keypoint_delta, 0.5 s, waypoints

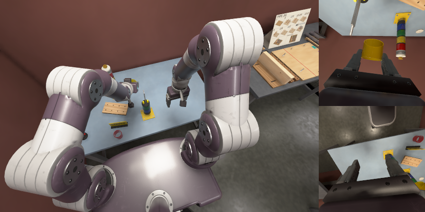R 88 605 368, 0 100 0, -95 0 -30, 76. L -161 617 500, 0 64 76, -100 -1 0, 56. Base. Camera 997, 0 87 49, 100 0 0

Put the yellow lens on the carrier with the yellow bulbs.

R500500500 L547490492551501510528501481 B500500500
